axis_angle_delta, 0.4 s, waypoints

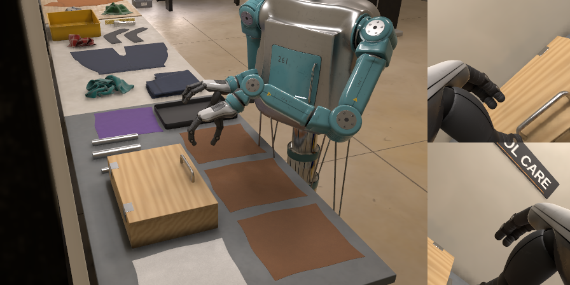R 382 -213 1082, 63 -32 -71, 63 -32 71, 70, tips 15 4 124, 21 89 125, 4 90 125. L 507 -46 1062, 23 -12 -97, -86 43 -26, 50, tips 15 -14 124, 21 -79 125, 4 -79 125. Base. Camera 1372 829 1736, -63 -61 -48, -69 72 0

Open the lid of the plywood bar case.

right position: 0.0 0.1 0.0; rotation: -0.83 -0.32 0.46 0.1; thumb: 0.0 0.0 0.0; index: 0.0 0.0 0.0; middle: 0.0 0.0 0.0
left position: 0.0 0.1 0.0; gripper: 5.1; thumb: 0.0 0.1 0.0; index: 0.0 -0.1 0.0; middle: 0.0 0.0 0.0
base: 0.2 -2.4 2.0
